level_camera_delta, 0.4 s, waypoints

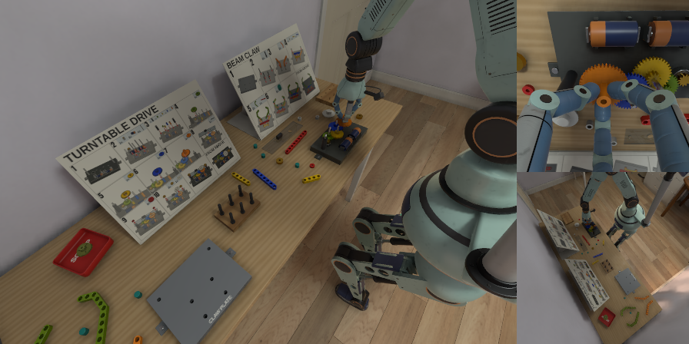R 277 556 720, 0 100 0, -94 0 -33, 9, tips 0 -12 146, 12 7 146, -10 6 147. Base. Camera 1355, -5 76 65, 100 6 0

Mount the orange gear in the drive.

R500500500500500500508t500494500i504502500m495502500 B500500500
